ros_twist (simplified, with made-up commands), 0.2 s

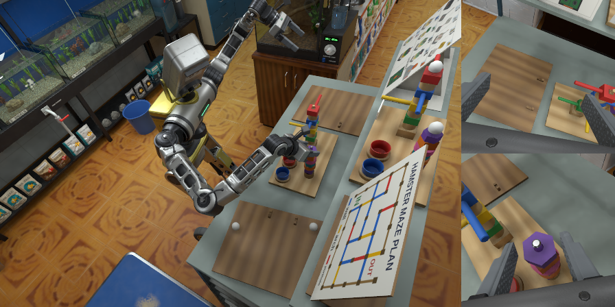R 566 -61 190, 46 61 -64, 80 -60 0, 52. L 434 319 407, 77 0 -64, 1 -100 0, 110. Base. Camera 647 -769 1010, -34 57 -75, 92 35 -16

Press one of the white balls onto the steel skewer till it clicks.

right_twist: {linear: {x: -0.056, y: -0.075, z: 0.065}, angular: {x: -0.01, y: 0.01, z: -0.02}}
right_gripper: {position: 0.052}
left_twist: {linear: {x: 0.000, y: 0.000, z: 0.000}, angular: {x: 0.00, y: 0.00, z: 0.00}}
left_gripper: {position: 0.110}
cmd_vel: {linear: {x: 0.000, y: 0.000}, angular: {z: 0.00}}
